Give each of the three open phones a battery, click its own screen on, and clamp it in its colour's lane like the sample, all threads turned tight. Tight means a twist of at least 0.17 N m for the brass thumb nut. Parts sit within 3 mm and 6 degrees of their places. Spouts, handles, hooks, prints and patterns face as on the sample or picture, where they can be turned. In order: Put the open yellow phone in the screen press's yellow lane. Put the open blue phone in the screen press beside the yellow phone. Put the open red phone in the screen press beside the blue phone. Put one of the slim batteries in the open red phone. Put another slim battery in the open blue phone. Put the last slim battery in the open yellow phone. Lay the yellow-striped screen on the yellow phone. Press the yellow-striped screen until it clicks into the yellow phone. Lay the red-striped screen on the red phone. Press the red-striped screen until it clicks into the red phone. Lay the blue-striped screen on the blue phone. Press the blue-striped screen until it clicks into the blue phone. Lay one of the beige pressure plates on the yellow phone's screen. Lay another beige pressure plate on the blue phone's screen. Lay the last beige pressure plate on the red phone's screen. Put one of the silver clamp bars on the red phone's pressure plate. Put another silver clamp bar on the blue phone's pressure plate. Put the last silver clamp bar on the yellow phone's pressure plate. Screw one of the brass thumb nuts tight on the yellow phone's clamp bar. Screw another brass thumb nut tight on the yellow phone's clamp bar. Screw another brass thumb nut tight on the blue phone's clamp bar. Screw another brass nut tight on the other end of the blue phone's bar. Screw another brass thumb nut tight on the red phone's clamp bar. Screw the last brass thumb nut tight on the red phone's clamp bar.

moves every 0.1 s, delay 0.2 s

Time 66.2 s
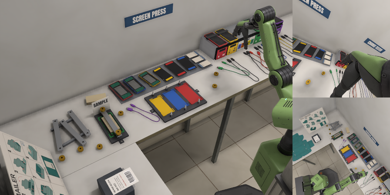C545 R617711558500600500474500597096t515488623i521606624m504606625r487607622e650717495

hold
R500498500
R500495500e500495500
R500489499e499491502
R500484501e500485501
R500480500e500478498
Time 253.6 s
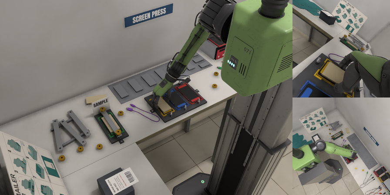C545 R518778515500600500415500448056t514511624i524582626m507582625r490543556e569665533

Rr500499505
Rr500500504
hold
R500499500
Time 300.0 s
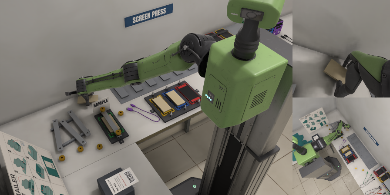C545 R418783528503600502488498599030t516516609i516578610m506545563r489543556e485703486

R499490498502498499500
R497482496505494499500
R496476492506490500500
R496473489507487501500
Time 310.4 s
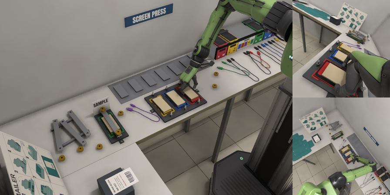C545 R556777538512599490416505446040t515510617i515585619m506543569r490540562e602668582

hold
Ri500501500m500500501
Rt501495504i502506504m499501512
Rt503489506i505514506m498509532
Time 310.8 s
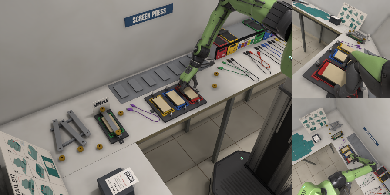C545 R556777538512599490416505446042t515508618i515585619m506544574r490540565e602668582

Rt500484505i505514505m499537547
Rt498486502i506511502m501559538
Rt500492500i504504500m502547519
Rt500495499i503504499m502531504
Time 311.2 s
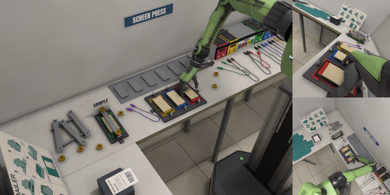C545 R556777538512599490416505446072t516495623i520600625m504562616r490540566e602668582

Rt500498500m501518500
Rm500509500
R500500500
hold
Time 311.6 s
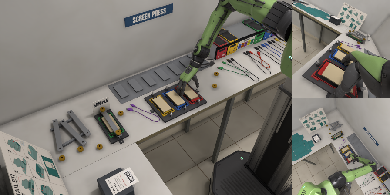C545 R556777538512599490416505446096t515488623i523605624m507603625r490540566e602668582

Rm500504500
Rm500502500
Rm500501500
hold
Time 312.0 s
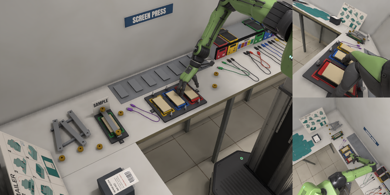C545 R556777538512599490416505446096t515488623i523605624m506607625r490540566e602668582

R500499500
R500497500m500499500
R500495500
hold
hold
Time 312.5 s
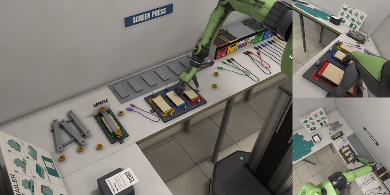C545 R556777538512599490416505446096t515488623i523605624m506607625r490540566e602667582

R500500500
hold
hold
R500497499500500498500
R499495499501499496500
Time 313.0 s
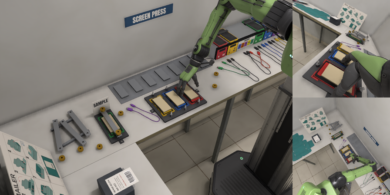C545 R556775538512599490416505446096t515488623i523605624m506606625r490540566e602667582

R493490495502498496500
R488488490502497497500t500504501i500493502m500496500
R488491489503498500500t500511501i500483501m500488500
R491495492503499503500i500484501m500488500
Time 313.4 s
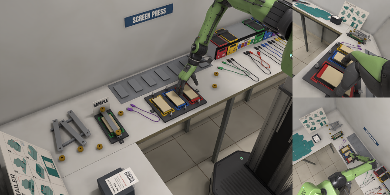C545 R554772537517598492418510444096t515488623i523605624m506606625r490540566e596662580

R495498496502500503500t500513500i500489500m500488500
Rt500511500i500495500m500489500
Rt500504500m500498500
Rt500507501i500494500m500496500r500500498
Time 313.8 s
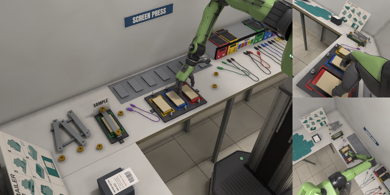C545 R551770534515599496418510443076t515500624i523589625m506593625r490540566e591659579

Rt500502500i501500500m500499500r500500501
Rt500507500i500499500m500496500r500500499 B509500500
Rt500500499i500502500r500500501 B525500500
Rt500502500i500498500m500498500 B538500500
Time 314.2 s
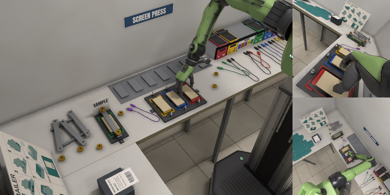C545 R551770534515599496418510443062t515508625i524584625m506587625r490540565e591659579

Rt500498500i500501500r500500501 B542500500
B537500500
Ri500501500 B523500500
R505498502500500501500
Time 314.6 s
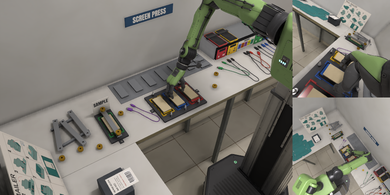C545 R536771525515599496418510443060t515510624i524585625m506585625r490540566e579660572

hold
hold
hold
hold
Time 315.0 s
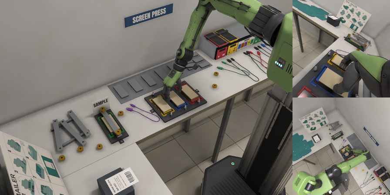C545 R534770524514599496418509443061t515509624i524585625m506585625r490540566e574659569

hold
hold
hold
R502502502502501502500
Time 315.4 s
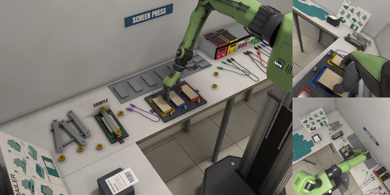C545 R534771524514599496418510443061t515509624i524585625m506585625r490540566e574660569

R503506503505503504500
R506507504506504505500
R508507505505503505500
R506504503503502503500
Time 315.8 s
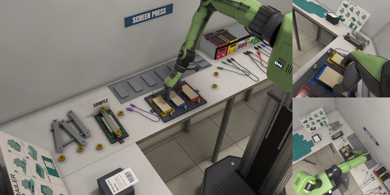C545 R535772525510599500416509446061t515509624i524585625m506585625r490540566e577661570

hold
hold
hold
hold
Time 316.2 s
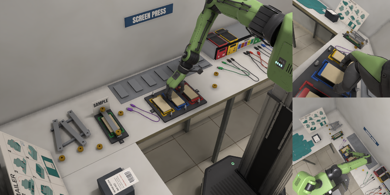C545 R537774526507600504414508449061t515509624i524585625m506585625r490540566e582665571

hold
hold
hold
R501504501499500502500
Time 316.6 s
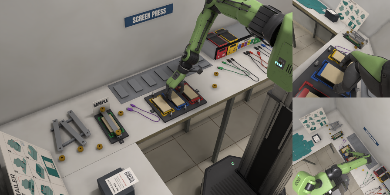C545 R536774526507600504414508449061t515509624i524585625m506585625r490540566e582665571

R501507501498500503500
R502507500498500504500
R501507500498500503500
R500506500498500502500
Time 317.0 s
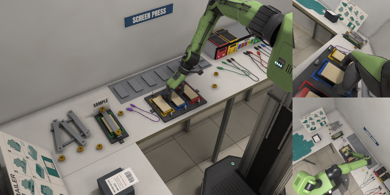C545 R537776527504600502414504449061t515509624i524585625m506585625r490540566e586668572

R500504499
R502501501
R504500503499500498500
R505499503499500497500
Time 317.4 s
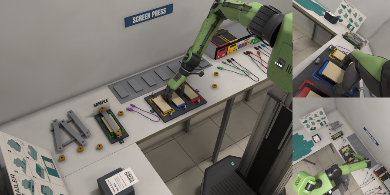C545 R537778527501600500414501449061t515509624i524585625m506585625r490540566e591673572

R503500502
R501500501500500499500
R501500501500500499500
hold
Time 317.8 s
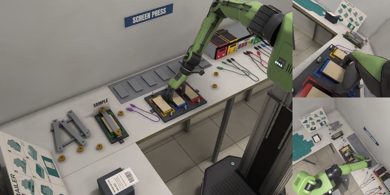C545 R538777528504600499414503449061t515509624i524585625m506585625r490540566e591672572

R500500500
R499499499
R498498498
R497496498500500498500
R497493498500499496500
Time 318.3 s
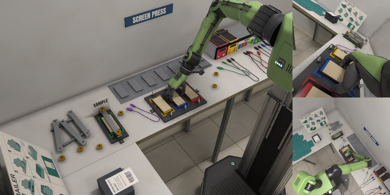C545 R538777528504600499414503449061t515509624i524585625m506585625r490540566e590671572

R497494499496499495500
R498495501492500495500
R499496503491500495500
R499495502491499495500
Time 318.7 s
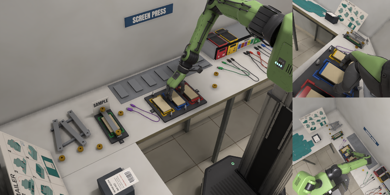C545 R537775527509600496415506448061t515509624i524585625m506585625r490540566e584666571

R499497501494499497500
hold
hold
hold
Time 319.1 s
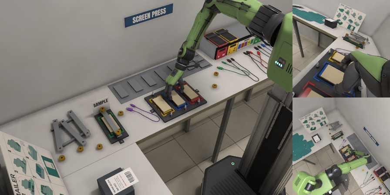C545 R537773528515598485416505446061t515509624i524585625m506585625r490540566e582665571

R500498499500500498500
R497494499500499495500t500504500i500496500m500496500
R486486499500497491500t500512500i500488500m500488500
R474480498500496489500m500488500
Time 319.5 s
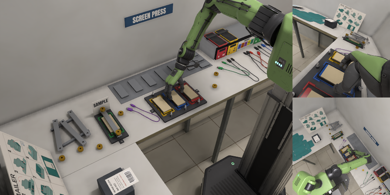C545 R537773527516597484416505446061t515509624i524585625m506585625r490540566e581664571

R464477495501496493500t500502500i500497500m500497500
R458476493501497498500t500504499i500498499m500498499r500500499
R457475494501497503500t500501500i500496500m500497500r500500501
R457474495501498506500t500504500i500495500r500500501
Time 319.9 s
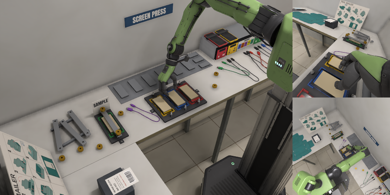C545 R527765527529595486420516442041t515519625i524575626m506574625r490540566e564653564

R458473495501498507500t500501500i500500501m500499500r500500501
R459471495500498507500t500506499i500498499m500498499r500500498
R460470495500499507500t500501500i500499500m500499500r500500499
R461469495501500507500t500505499i500496499m500497499r500500498
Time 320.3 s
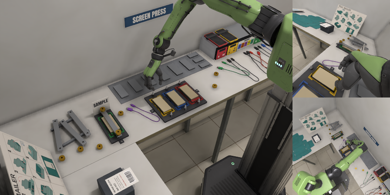C545 R508754525523597488421512439036t515521624i524572626m506572625r490540567e556647557

R463468496501499507500t500506499i500496499m500496499r500500497
R464466496501499507500t500499500i500501500m500501500r500500501
R465465496501500506500t500497501m500502501
R467465496502500506500i500503501
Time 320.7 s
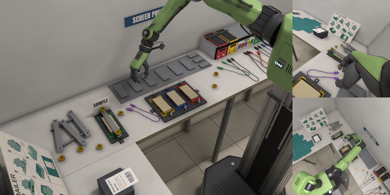C545 R490740523513599489422504438029t515525623i524569625m506569624r490540564e551641553

R474471496502500505500
R482479498
R491489499501501502500
R497496500500500501500
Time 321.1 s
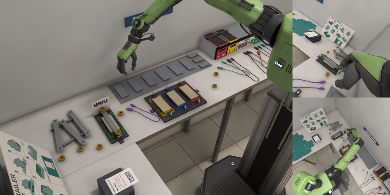C545 R476726521505600492422499438034t515523624i524572625m506571625r490540566e548634548

R501500500
hold
hold
B506500500
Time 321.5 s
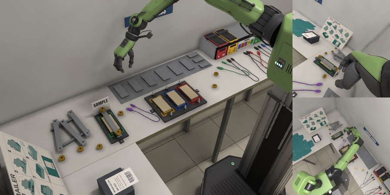C545 R473723521504600492422498438034t515522624i524571625m506571625r490540566e547633547

B517500500
B530500500
B541500501
B551500501
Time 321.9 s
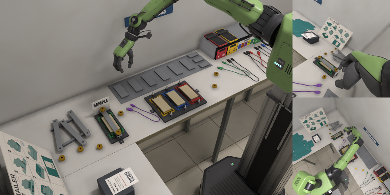C545 R472722520503600492422498438034t515522624i524571625m506571625r490540566e544633545

B557500500
B561500500
B563500500
B563500501
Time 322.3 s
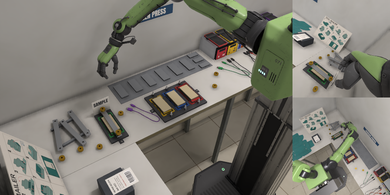C545 R452723509504600492422498438034t515522624i524571625m506571625r490540566e526633534

B561500501
B555500500
B547500500
B538500500
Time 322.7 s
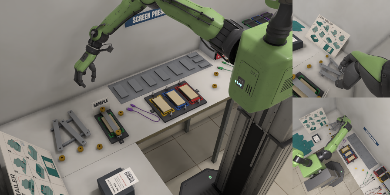C545 R431723496504600492422498438034t515522624i524571625m506571625r490540566e502633520

R503498502 B527500500
B514500500
hold
hold
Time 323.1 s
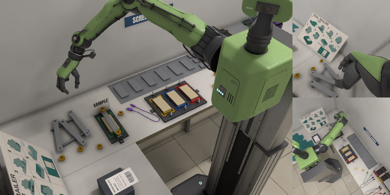C545 R414723486504600492422498438034t515522624i524571625m506571625r490540566e487633511

hold
hold
hold
hold
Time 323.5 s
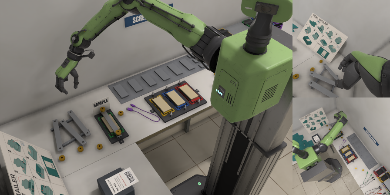C545 R413723485504600492422498438034t515522624i524571625m506571625r490540566e486633511

hold
hold
R501501500
R500505499e500505500
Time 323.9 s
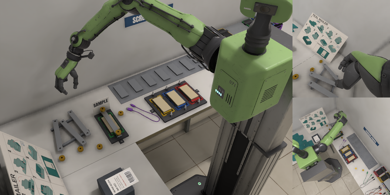C545 R413723485504600492422498438034t515522624i524571625m506571625r490540566e486633511

R499510499e500510500
R499515500e500516500
R500519500e500520500
R500523500e500521500
